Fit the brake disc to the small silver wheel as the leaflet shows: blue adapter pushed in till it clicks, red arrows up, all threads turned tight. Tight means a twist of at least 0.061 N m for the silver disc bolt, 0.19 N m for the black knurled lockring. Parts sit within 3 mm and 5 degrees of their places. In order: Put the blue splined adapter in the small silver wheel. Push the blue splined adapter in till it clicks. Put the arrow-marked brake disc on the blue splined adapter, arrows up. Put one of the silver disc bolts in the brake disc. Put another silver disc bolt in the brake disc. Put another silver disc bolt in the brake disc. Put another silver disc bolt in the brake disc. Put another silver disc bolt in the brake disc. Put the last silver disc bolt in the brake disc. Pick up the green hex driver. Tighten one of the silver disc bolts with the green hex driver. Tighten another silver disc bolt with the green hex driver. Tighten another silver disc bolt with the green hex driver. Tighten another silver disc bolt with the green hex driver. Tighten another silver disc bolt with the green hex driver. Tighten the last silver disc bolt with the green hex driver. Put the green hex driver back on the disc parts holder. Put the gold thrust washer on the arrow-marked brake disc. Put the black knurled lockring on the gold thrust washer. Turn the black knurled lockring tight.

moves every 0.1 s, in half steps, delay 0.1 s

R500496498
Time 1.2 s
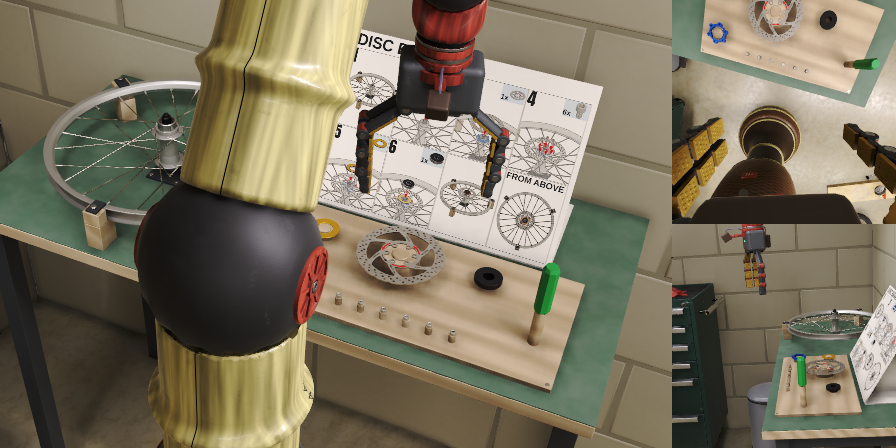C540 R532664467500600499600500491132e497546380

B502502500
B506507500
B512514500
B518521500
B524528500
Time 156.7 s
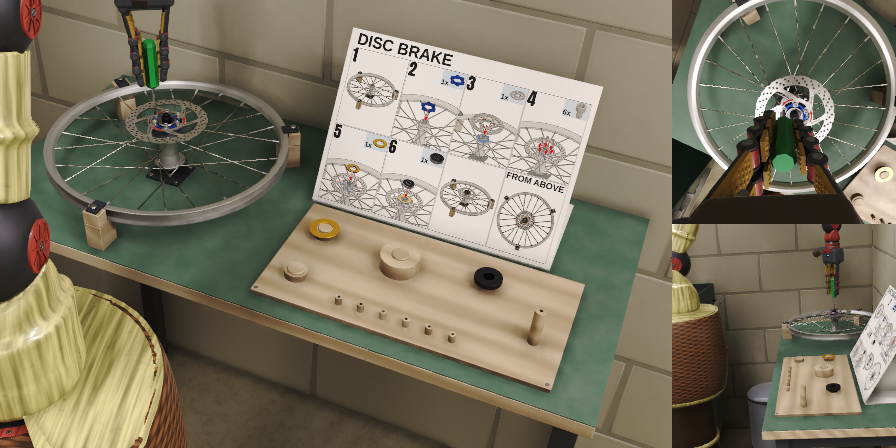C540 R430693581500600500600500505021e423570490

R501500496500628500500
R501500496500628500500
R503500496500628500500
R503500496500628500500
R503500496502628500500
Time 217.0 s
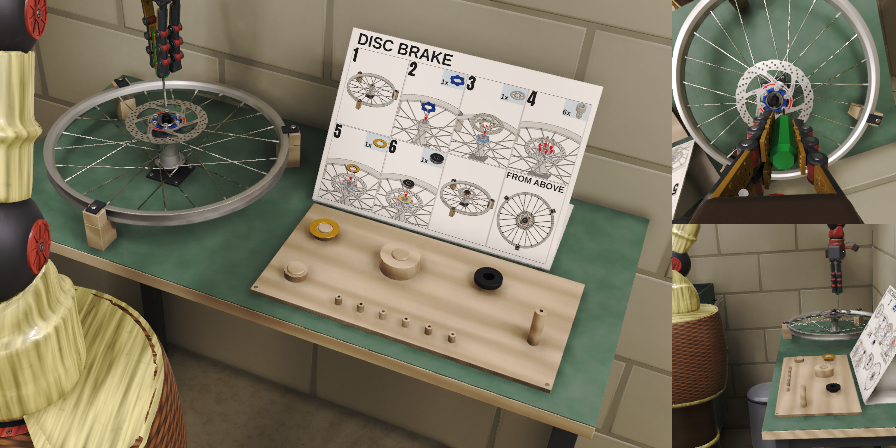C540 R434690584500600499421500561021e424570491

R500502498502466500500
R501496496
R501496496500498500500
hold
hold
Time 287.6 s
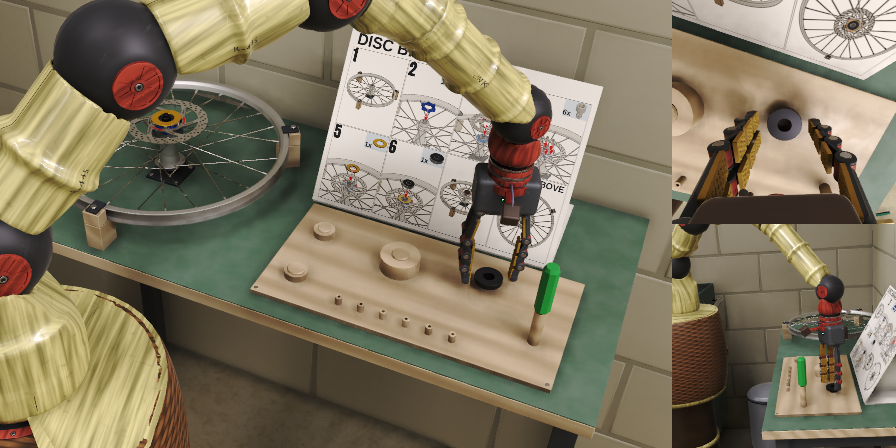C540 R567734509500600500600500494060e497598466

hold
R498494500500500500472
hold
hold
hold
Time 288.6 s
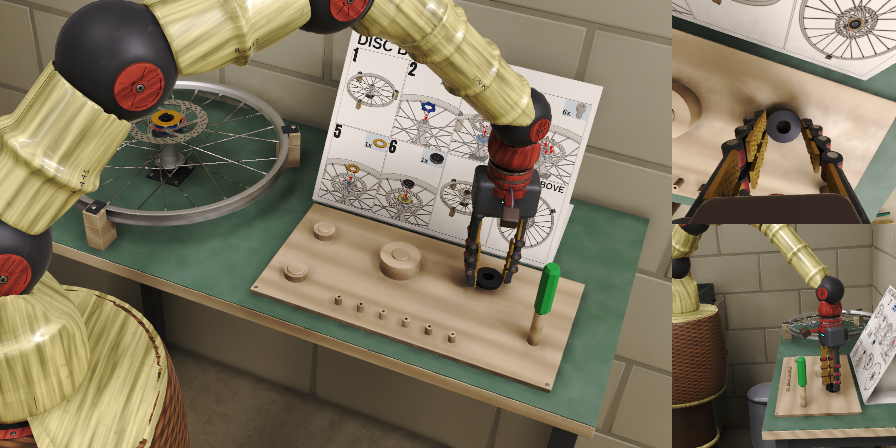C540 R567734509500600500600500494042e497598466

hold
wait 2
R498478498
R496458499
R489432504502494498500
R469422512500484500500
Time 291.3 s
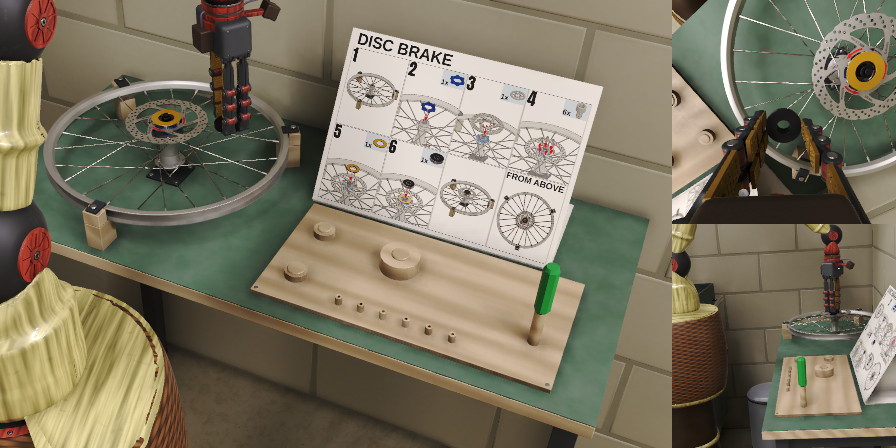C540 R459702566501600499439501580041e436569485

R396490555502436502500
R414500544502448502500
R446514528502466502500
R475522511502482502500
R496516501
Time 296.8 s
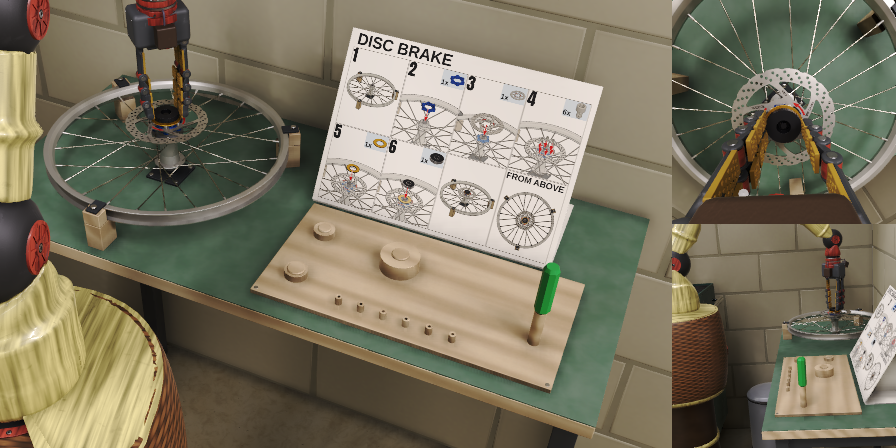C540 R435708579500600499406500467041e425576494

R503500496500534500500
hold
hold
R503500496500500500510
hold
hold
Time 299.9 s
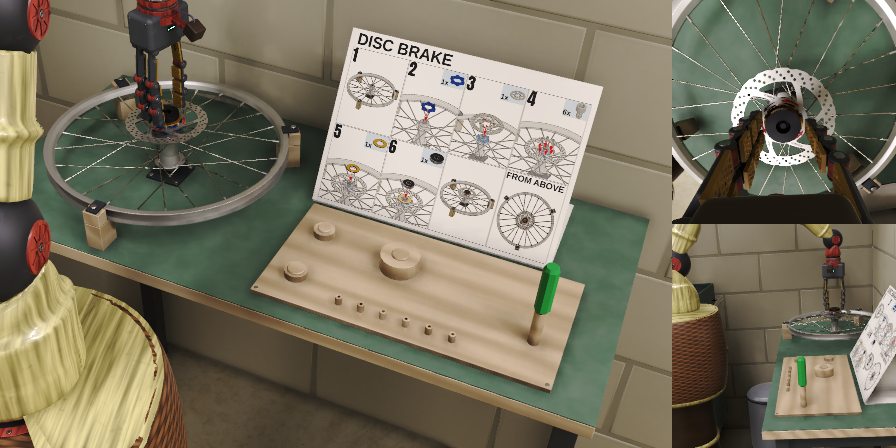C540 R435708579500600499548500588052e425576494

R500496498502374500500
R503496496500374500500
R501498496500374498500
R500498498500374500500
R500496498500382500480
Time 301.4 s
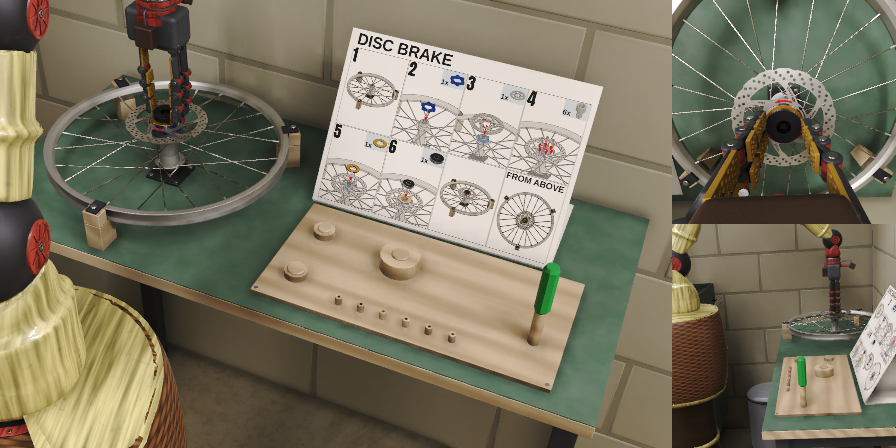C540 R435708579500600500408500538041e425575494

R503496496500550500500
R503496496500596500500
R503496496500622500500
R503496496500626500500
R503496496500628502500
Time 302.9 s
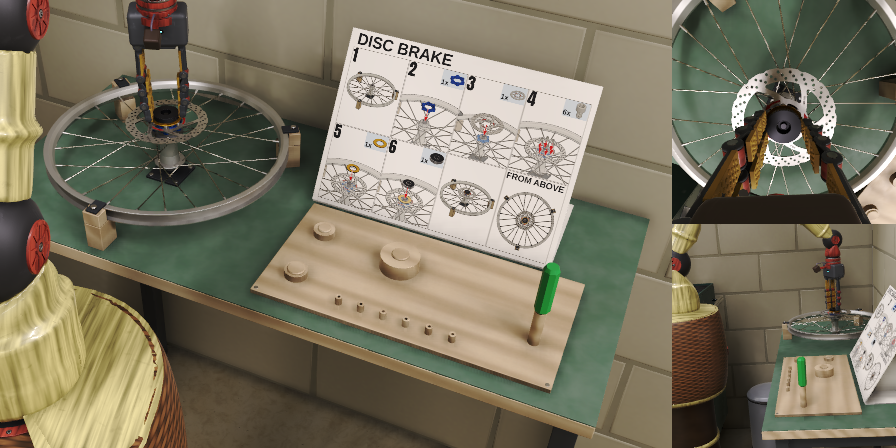C540 R435709579500600500600500498041e425576494

R502496498502628500500
R502496498502628500500
R502496498500626500500
R502496498500626500500
R502496498502626500500
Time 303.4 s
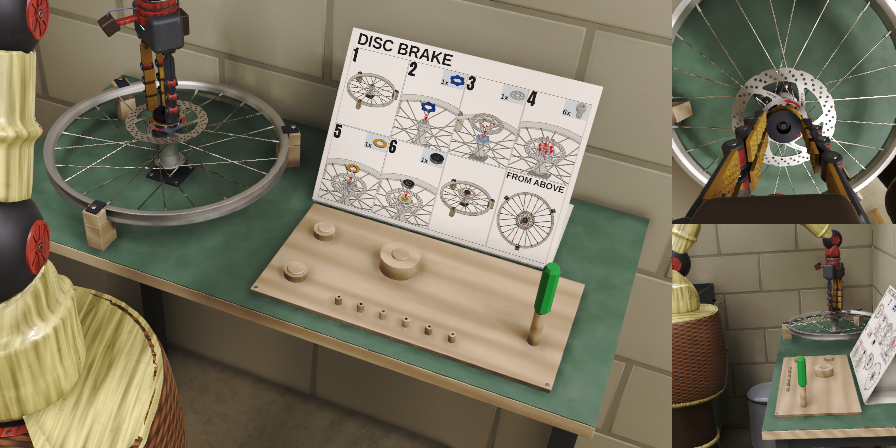C540 R435709579500600499532499405041e425576494

R502496498500626500500
R502496498500628500500
R502496498500628500500
R502496498500626500500
R502496498500626500500
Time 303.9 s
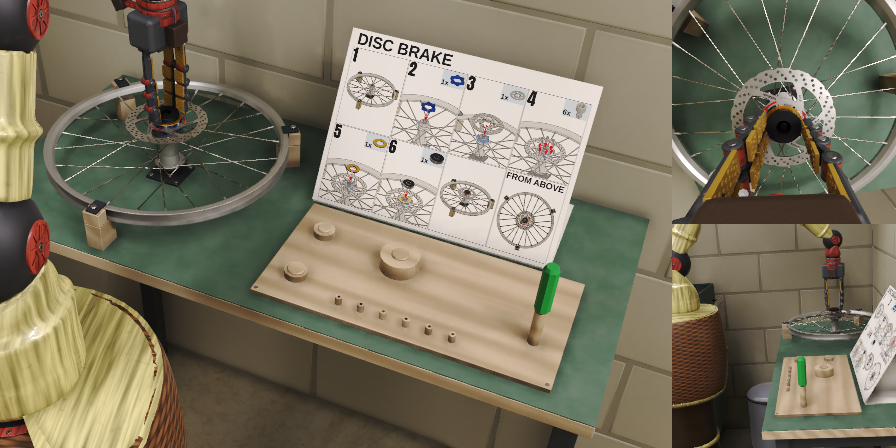C540 R435709579500600500429499430041e425576494

R502496498500618500500
R503496496500578500500
R503496496500532500500
hold
hold
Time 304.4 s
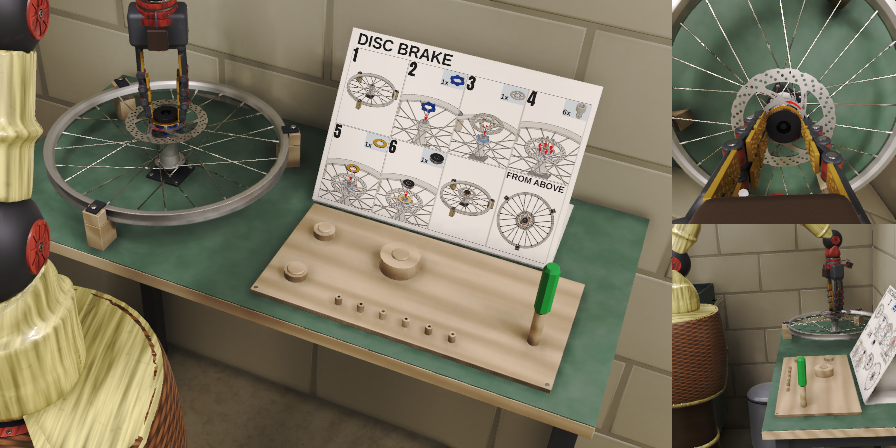C540 R435709579500600500400500490041e425576494

R503496496500500500510
hold
hold
hold
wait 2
R500498498500490500500
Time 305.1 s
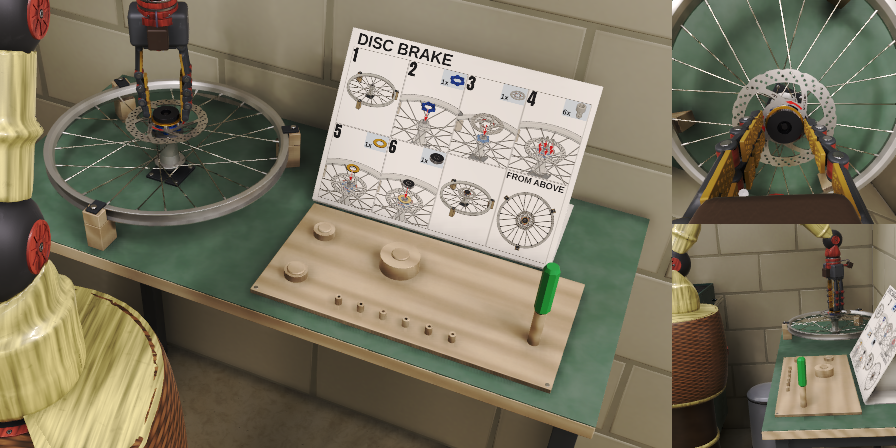C540 R435709579500600500400500491052e426576494

R500498498500450500500
R500496498500406500500
R500496498500380500500
R501496496500374500500
R503498496500372500500
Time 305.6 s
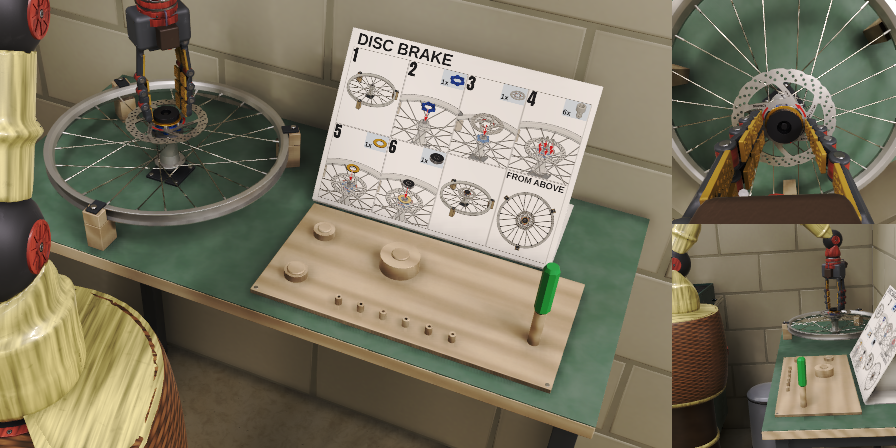C540 R435709579500600500420500440051e425576494

R503496496502372500500
R502496498502374500500
R500496498500374500500
R500496498500374500500
R502498498500374500500
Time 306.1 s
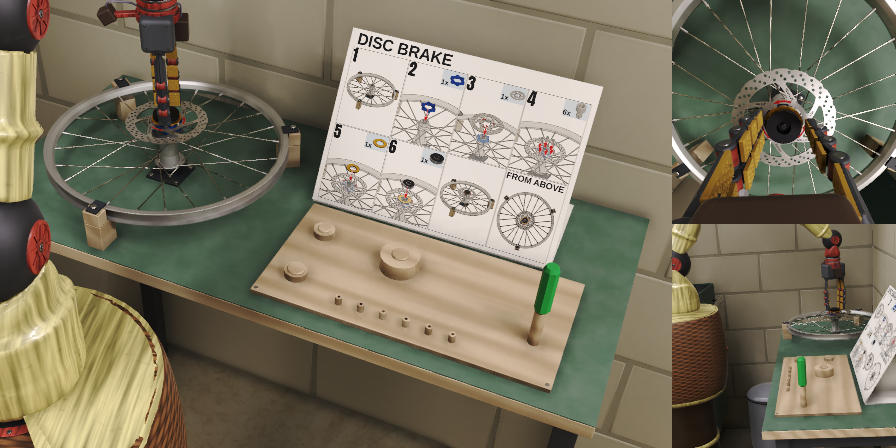C540 R435709579500600500519500402051e425575494

R503498496500374500500
R503496496500372500500
R500496498500372500500
R502496498500374500500
R502498498500374500500
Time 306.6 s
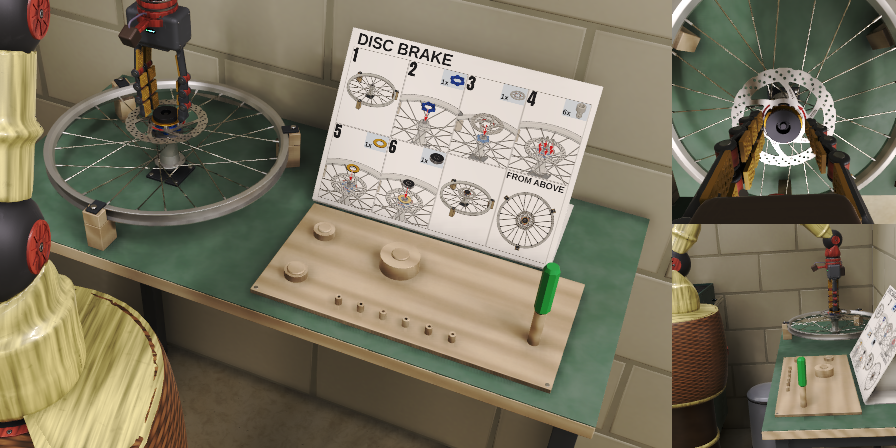C540 R435709579500600500597500474051e426576494

R502496498502374500500
R500496498502374500500
R500496498502374498500
R500498498500372498500
R500498498500372500500
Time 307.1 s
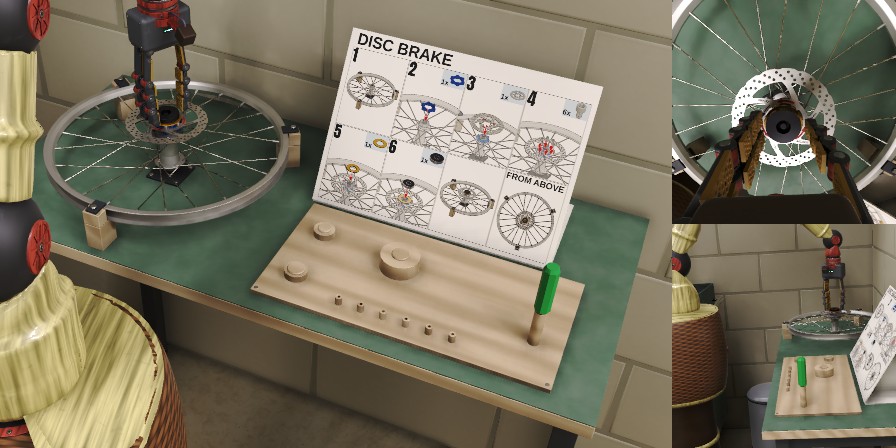C540 R435709579500600500558500582051e425576494

R500496498500374500500
R503496496500374500500
R503496496500374500500
R500496498500374500500
R500496498502374500500
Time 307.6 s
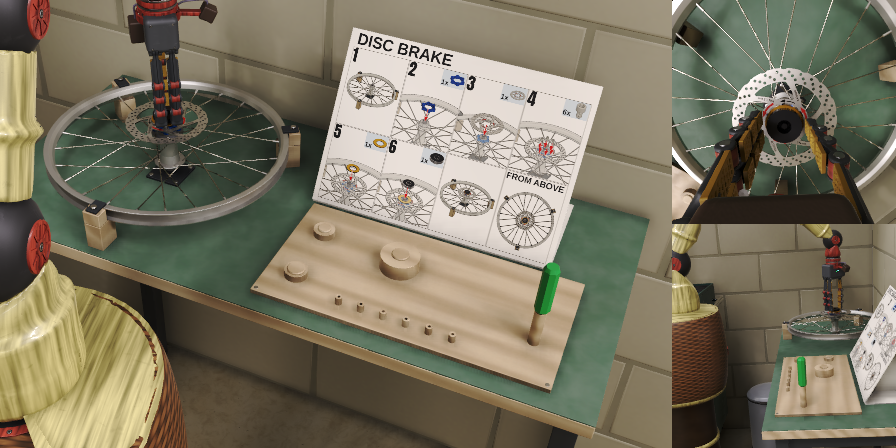C540 R435709579500600499462500592052e425576494

R500498498502382500480
R503498496500422500500
hold
R500496498
hold
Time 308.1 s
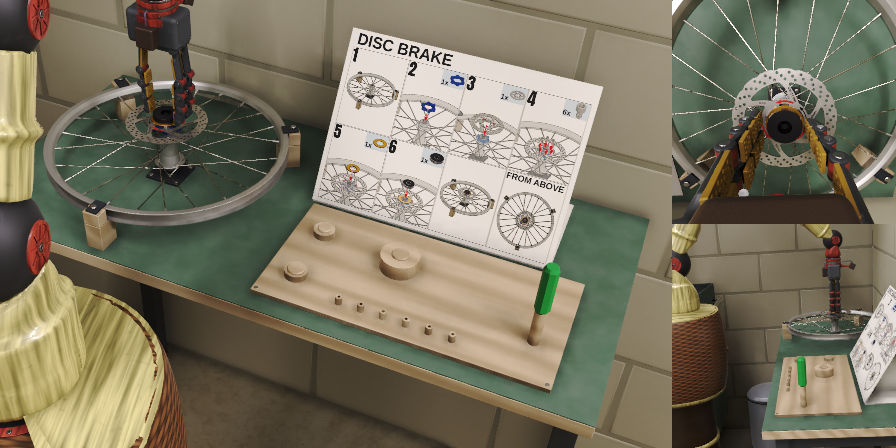C540 R435709579500600500407500538052e425576494

hold
hold
hold
hold
hold
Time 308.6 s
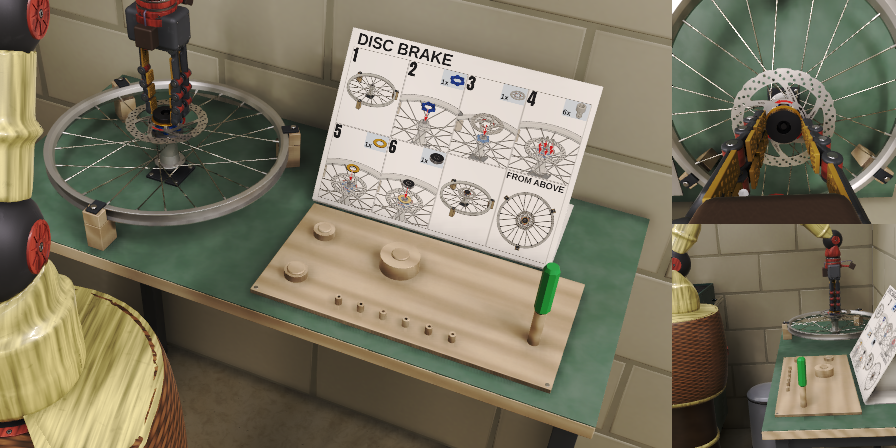C540 R435709579500600500408500538042e425576494

R503496496500508500500
R503496496500548500500
R503496496500594500500
R503496496500622500500
R503496496500626500500
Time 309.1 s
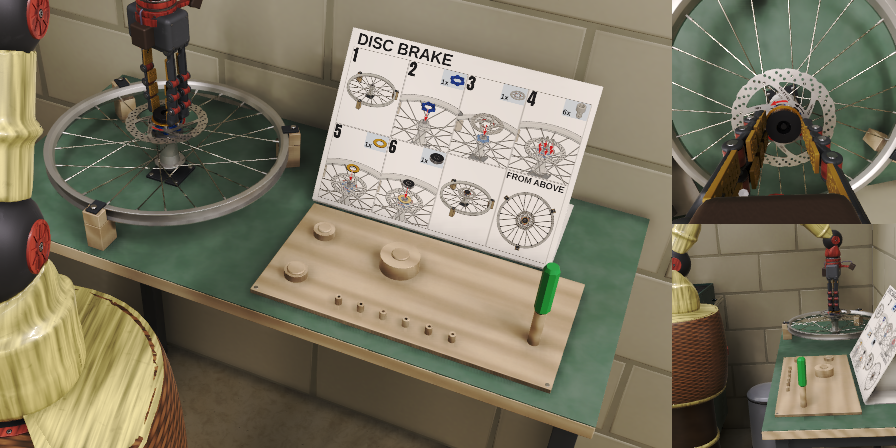C540 R435709579500600500425500566041e425576494

R503496496500626500500
R503496496500626500500
R503496496500628500500
R503496496500628500500
R503496496500626500500
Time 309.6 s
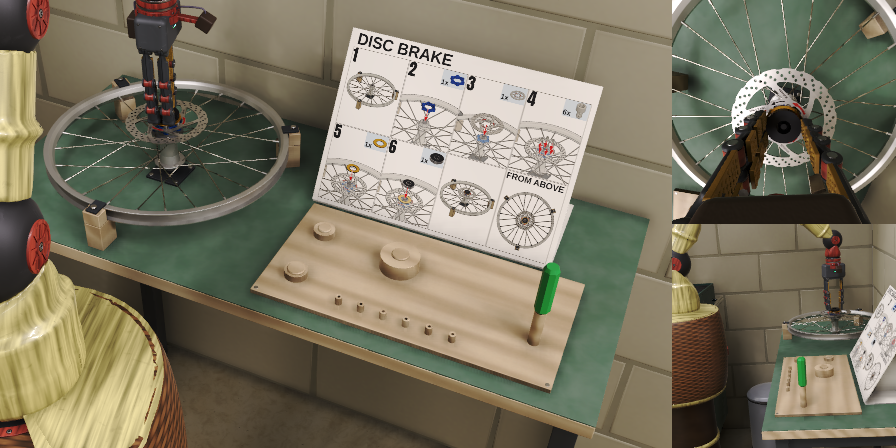C540 R435709579500600500525500597041e425576494

R503496496500626500500
R502496498500626500500
R502496498500628500500
R502496498500628500500
R502496498502626500500
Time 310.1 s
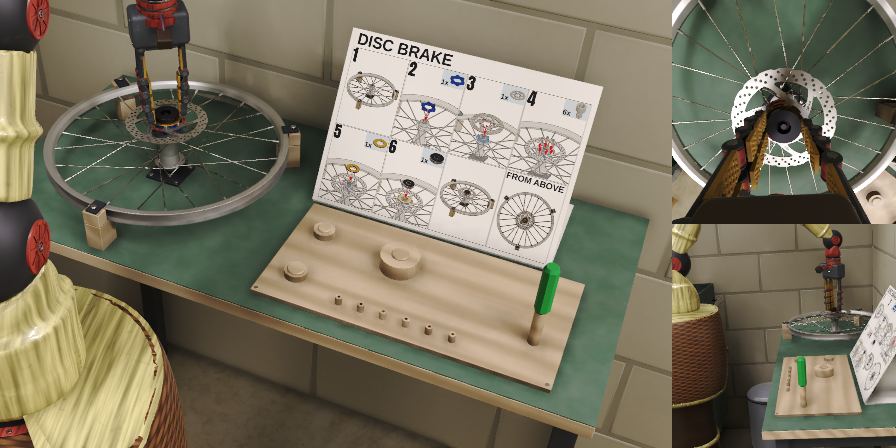C540 R435709579500600499598500520041e425576494

R502496498502626500500
R502496498500628500500
R502496498500628500500
R502496498500626500500
R502496498502626500500
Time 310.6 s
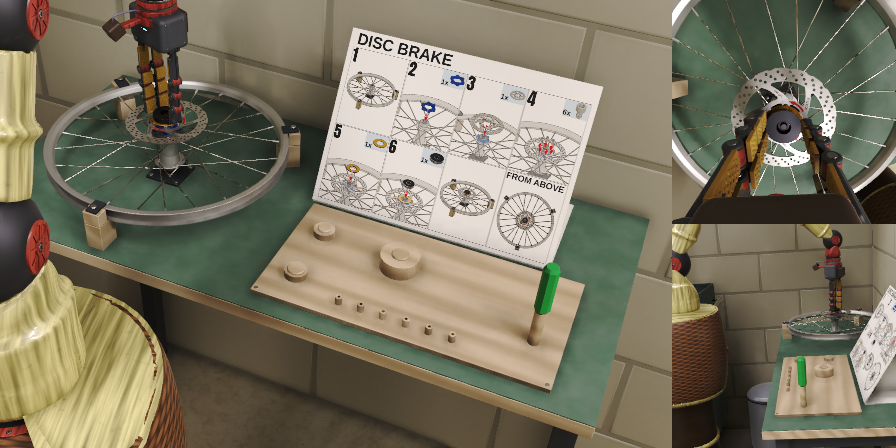C540 R435709579500600499561500421041e425576494

R502496498502626500500
R502496498500628500500
R502496498500628500500
R502496498500626500500
R502496498500626500500
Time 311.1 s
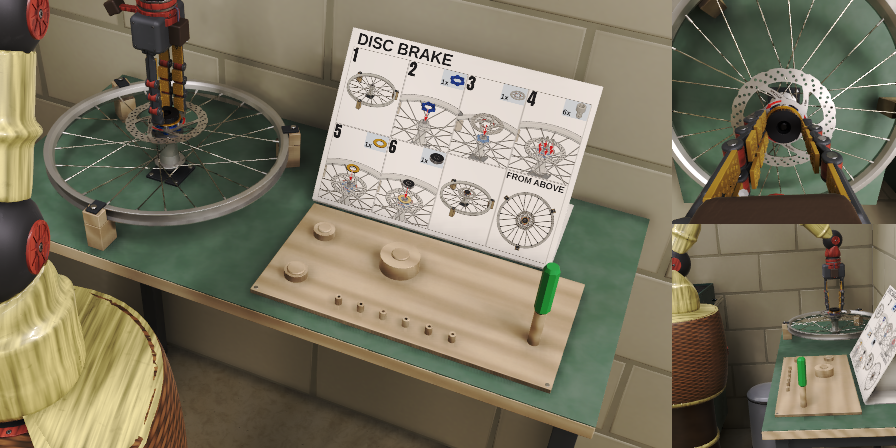C540 R435709579500600500455500410041e425576494

R502496498500626500500
R502496498500620500500
R502496498500578500500
R503496496500532500500
hold
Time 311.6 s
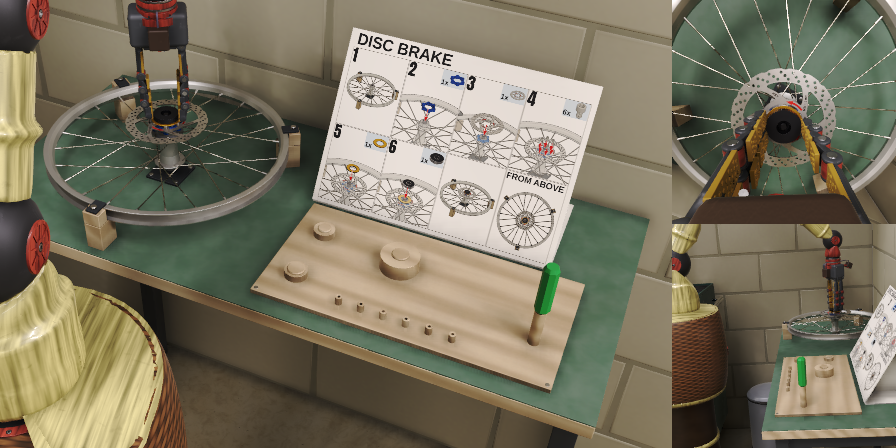C540 R435709579500600500401500488041e425576494

hold
R503496496500498500510
hold
hold
hold
hold
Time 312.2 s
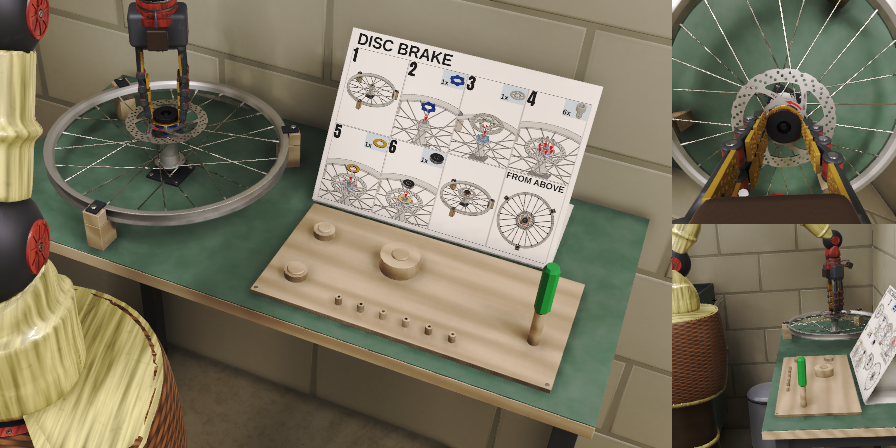C540 R435709579500600500400500490045e425576494

R500498498500500500500
R500498498500492500500
R500498498500452500500
R500496498500408500500
R501496496500384500500
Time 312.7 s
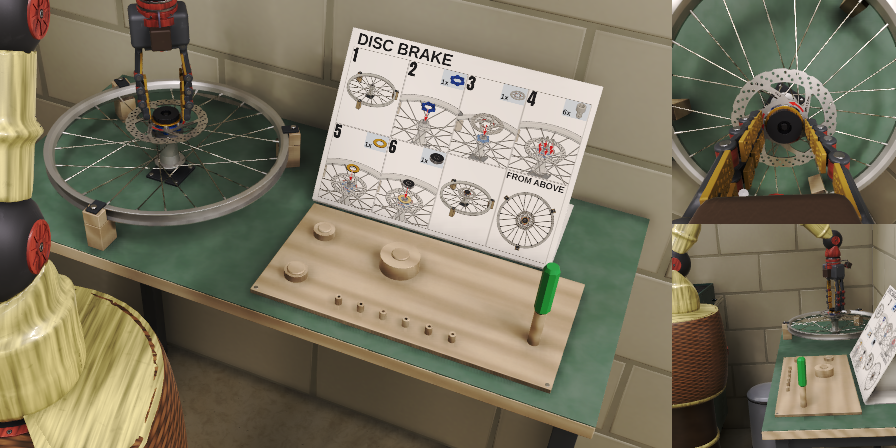C540 R435709579500600500408500460051e425576494

R503496496500378500500
R503496496500378500500
R502496498500378500500
R500496498500378500500
R500498498500378500500
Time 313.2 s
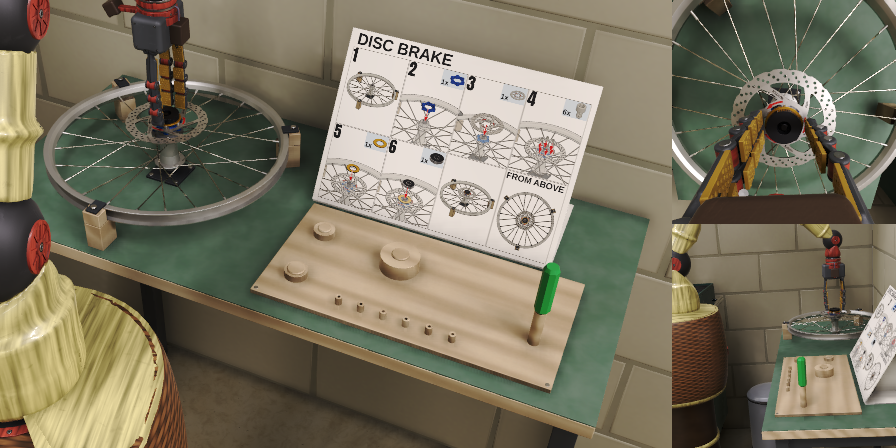C540 R435709579500600500481500402052e425576494

R501498496500378500500
R503496496500378500500
R502496498500380500500
R502496498500380500500
R500498498500378500500
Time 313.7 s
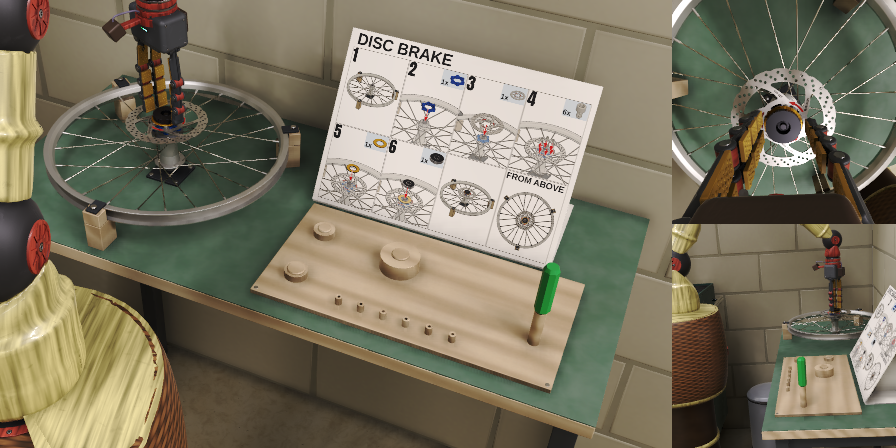C540 R435709579500600500583500444052e425576494

R502496498500386500480
R502496498500426500500
R502496498500470500500
hold
hold
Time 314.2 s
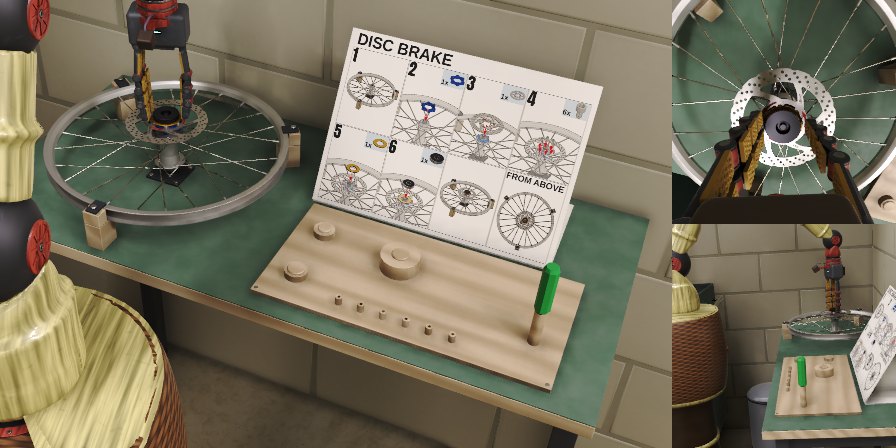C540 R435709579500600500600500496051e425576494

hold
hold
hold
hold
hold
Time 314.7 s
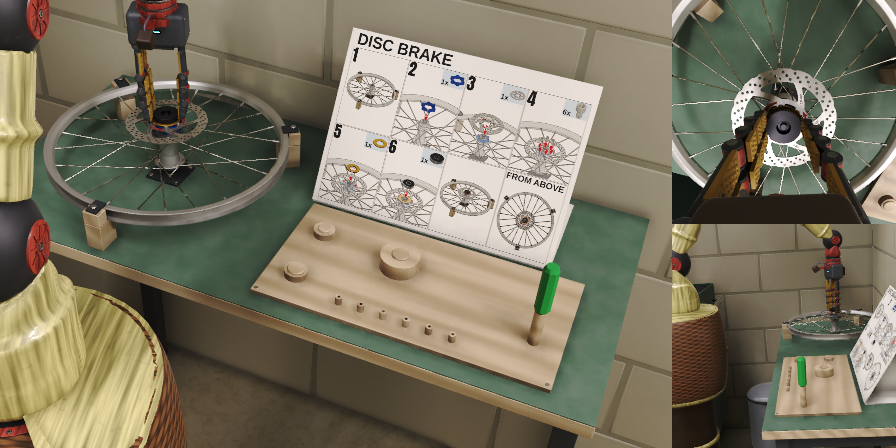C540 R435709579500600500600500496042e425576494

R503498496500508500500
R503498496500548500500
R503498496500594500500
R501498496500620500500
R501498496502624500500
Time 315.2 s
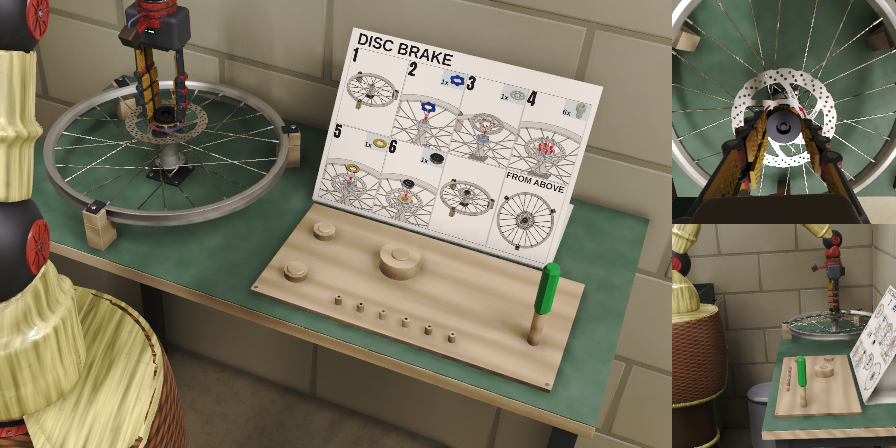C540 R435709579500600500589500454041e425576494

R501498496502624500500
R501498496500624502500
R502498498500626502500
R502498498502626500500
R502498498502628500500
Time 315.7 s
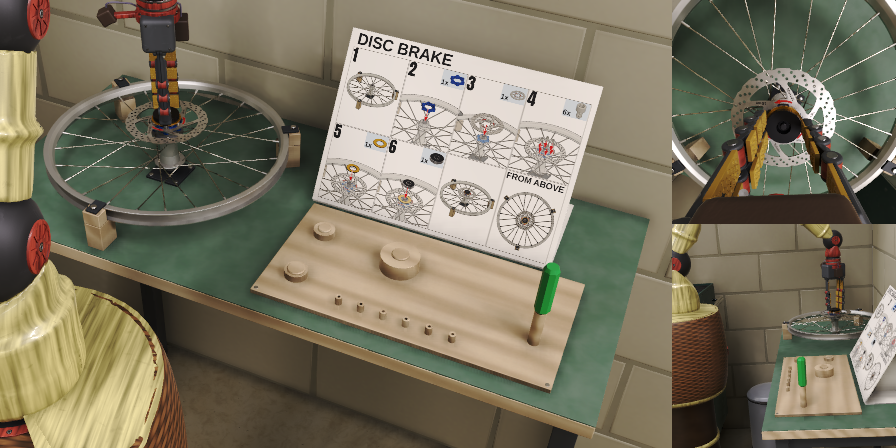C540 R434709579500600500490500400042e425576494

R505498497500620500500
R505496497500580502500
R502496498498534500500
Re500502512
hold
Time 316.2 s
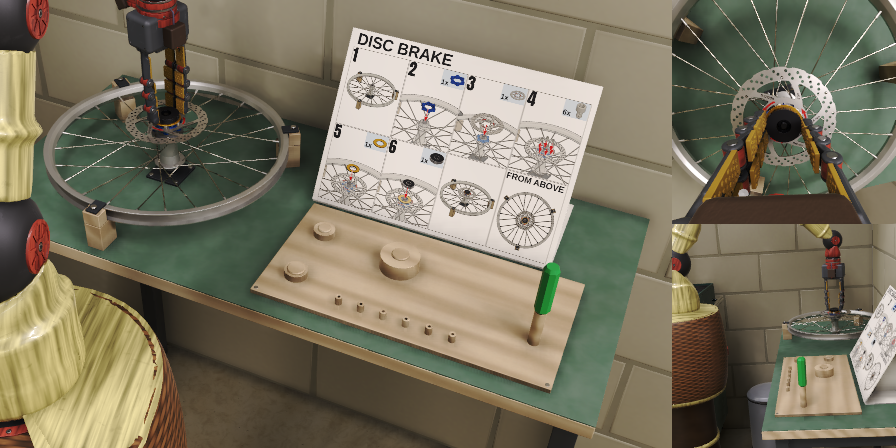C540 R434709579500600500439500421041e425576494

hold
hold
R505496495500502500517
hold
hold
hold
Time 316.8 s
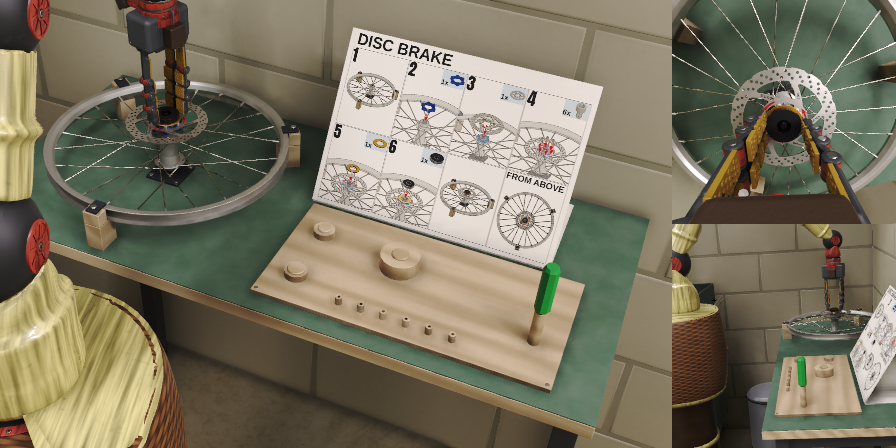C540 R434709579499600500438500421042e426575494

hold
R502496498
hold
hold
R500488498
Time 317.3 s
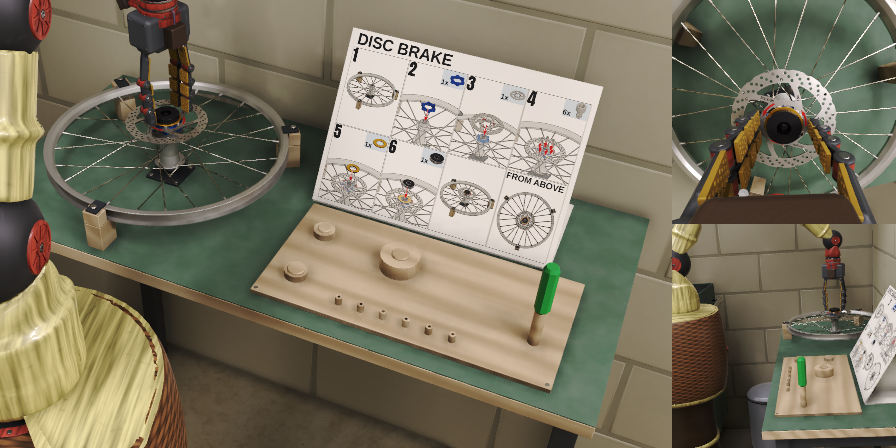C540 R435709579500600500438500422058e426575495

R502470498
R502444498
R501420496
R501406496
R501402496
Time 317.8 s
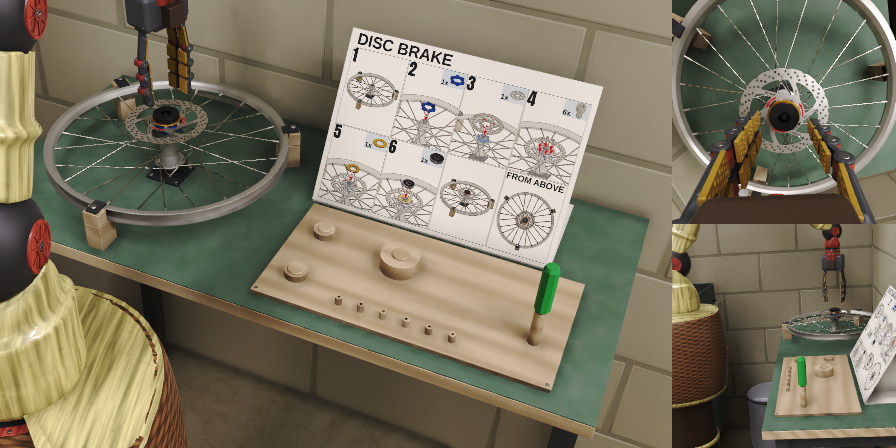C540 R435697579500600500438500422058e425571491

R503416496
R502438498
R502464498
hold
R500492498
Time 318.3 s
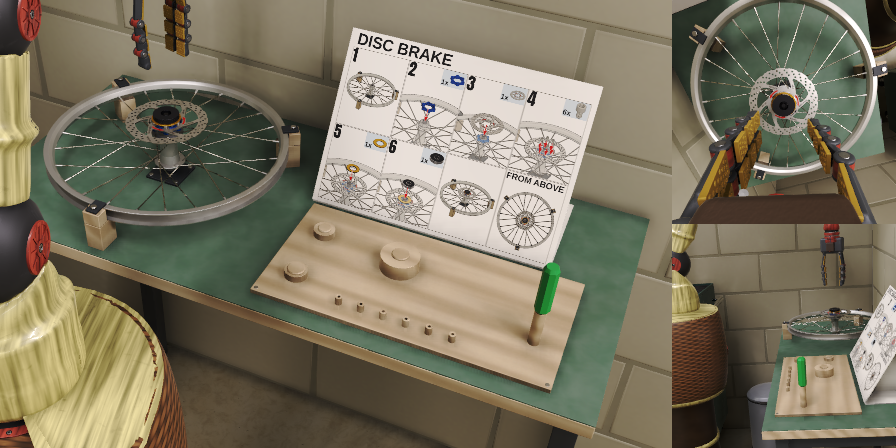C540 R435682579500600500438500422058e424564485

hold
hold
hold
hold
hold
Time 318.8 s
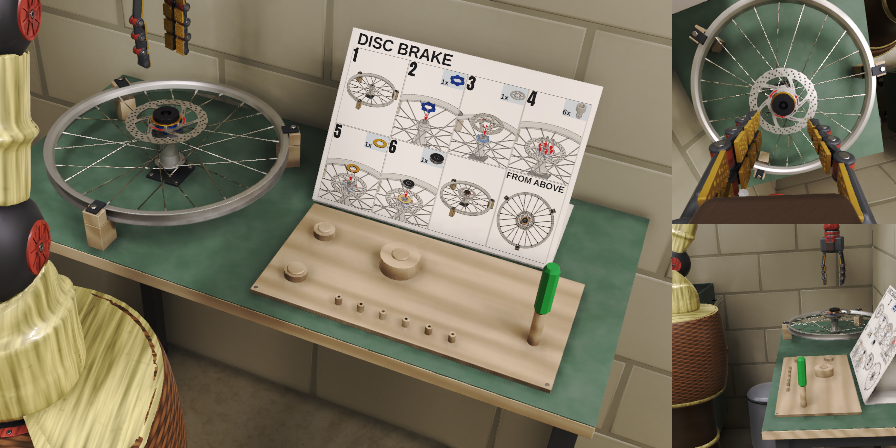C540 R435681579500600500438500422058e424564484

hold
hold
hold
hold
hold
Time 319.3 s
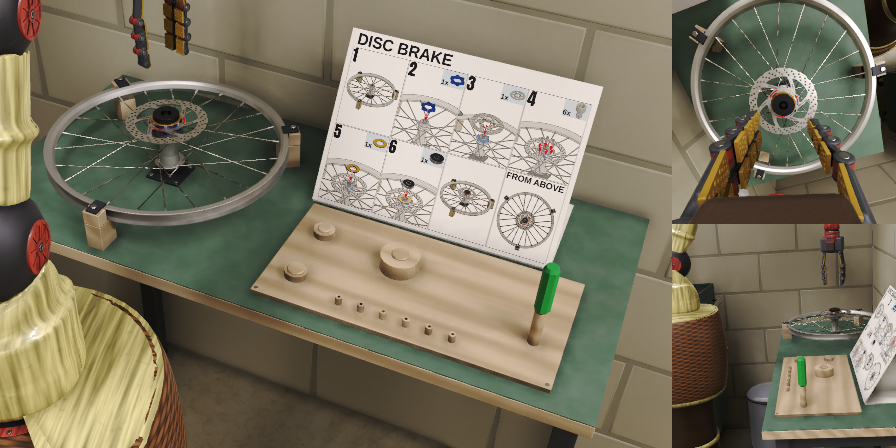C540 R435681579500600500438500422058e424564485

done
